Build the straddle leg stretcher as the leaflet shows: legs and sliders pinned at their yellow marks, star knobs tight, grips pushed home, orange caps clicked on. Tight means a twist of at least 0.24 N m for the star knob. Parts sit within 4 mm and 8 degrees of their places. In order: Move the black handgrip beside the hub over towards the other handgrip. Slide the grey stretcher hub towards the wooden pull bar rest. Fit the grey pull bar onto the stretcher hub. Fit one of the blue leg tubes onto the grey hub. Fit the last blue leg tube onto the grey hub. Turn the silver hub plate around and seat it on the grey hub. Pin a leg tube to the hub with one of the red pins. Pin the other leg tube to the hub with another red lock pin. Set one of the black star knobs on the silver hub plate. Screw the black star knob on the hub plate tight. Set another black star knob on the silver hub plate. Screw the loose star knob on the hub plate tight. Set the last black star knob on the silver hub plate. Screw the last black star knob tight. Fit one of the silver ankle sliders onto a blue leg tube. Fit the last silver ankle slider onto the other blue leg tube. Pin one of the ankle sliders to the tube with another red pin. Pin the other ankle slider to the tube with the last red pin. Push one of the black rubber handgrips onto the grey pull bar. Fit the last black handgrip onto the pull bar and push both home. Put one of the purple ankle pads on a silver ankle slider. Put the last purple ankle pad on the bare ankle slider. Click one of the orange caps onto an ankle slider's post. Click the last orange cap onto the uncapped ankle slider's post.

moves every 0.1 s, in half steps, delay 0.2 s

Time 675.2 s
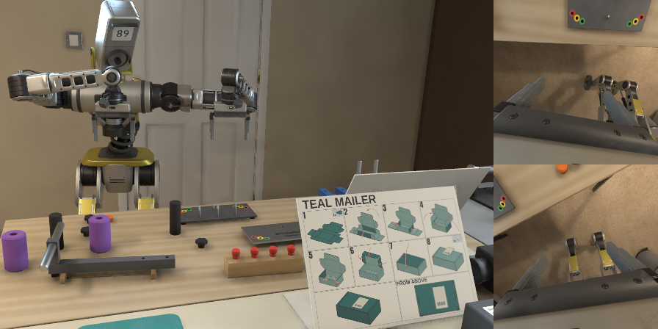C516 R389613696500600500401500488110e319569687 L487613717500600500401500488110e501590780

hold
R500494500 L500494500
R500482500e500482500 L500482500e500482500
R500466500e500464500 L500466500e500464500
R500454500e500454500 L500454500e500454500
R500446500e501452502 L500446500e501452497
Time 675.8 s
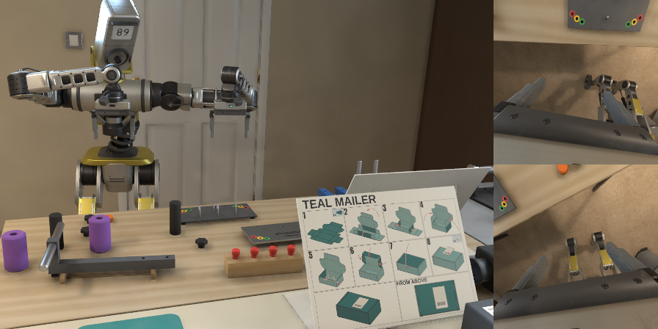C516 R390610696500600500401500488110e319567688 L487610717500600500401500488110e501588780

R500454500e501458502 L500454500e501456497
R500466500e500466500 L500466500e500466500
R500468500e500468500 L500468500e500468500
R500468500e500466500 L500466500e500466500
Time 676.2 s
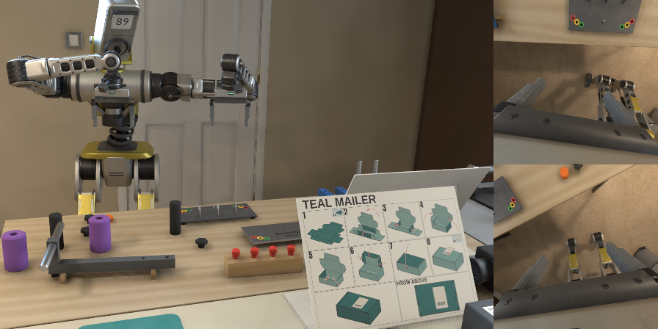C516 R389599696500600500401500488110e319556688 L487600717500600500401500488110e501577780

R500476500e499470498 L500476500e499470503
Le499484503
L500500500
hold
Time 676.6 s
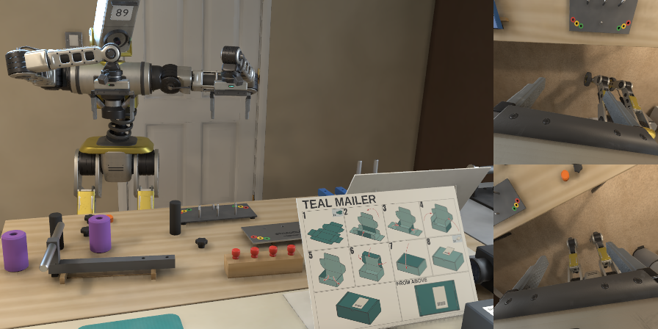C516 R389594696500600500401500488110e319550688 L487594717500600500401500488110e501571780

hold
hold
hold
hold
L499500498
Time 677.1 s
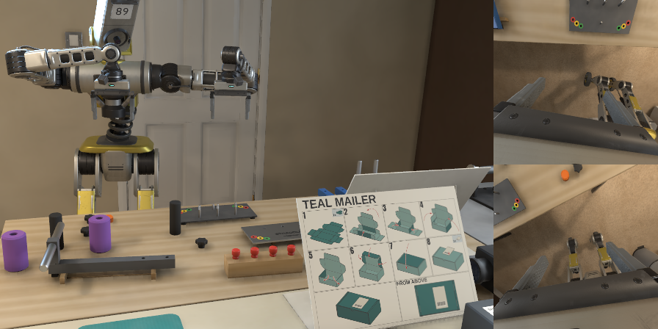C516 R389594696500600500401500488110e318550688 L487595717500600500401500488110e501571780

L497502497
L496504495
L493506494
L493506494
L492506493499500498500
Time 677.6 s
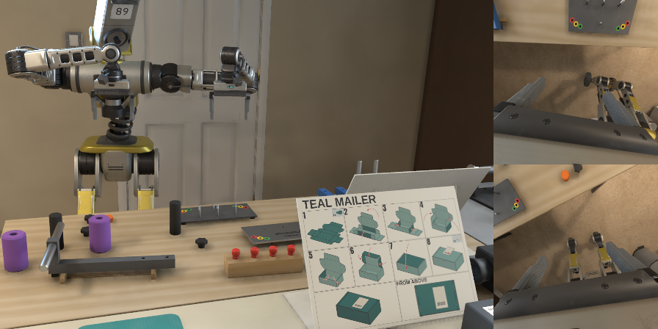C516 R389594696500600500401500488110e319550688 L486595716500600500401500488110e501571780

Re500498500 L492508493e501500493
L492508493e501500493
Re500500500 L491508491499498498500e501498493
L490510493e498494492
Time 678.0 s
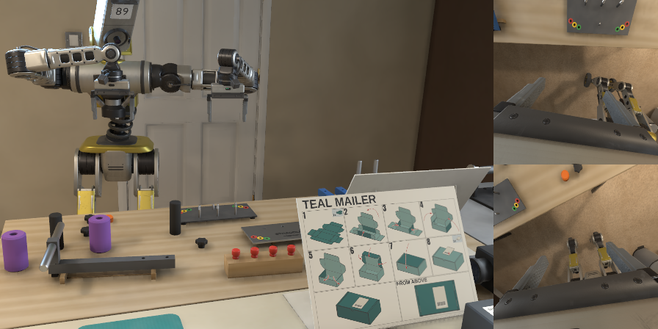C516 R390594696500600500401500488110e319550688 L484597714501600499401501488110e501570779

L490508493499498498500e500492496
Re500500500 L491512495501498497500e500494496
L493512494501498497500e502494495
L493510494499496498500
